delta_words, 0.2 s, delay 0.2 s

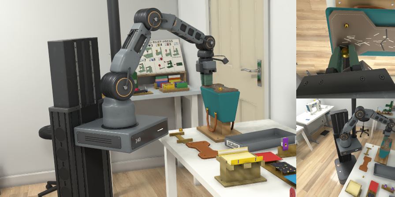R 263 303 2007, 1 100 0, 43 0 -91, 18. Base. Camera 543, -1 18 98, 100 6 0

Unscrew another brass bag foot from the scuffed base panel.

R up 1 cw 10 open 15 B500500500
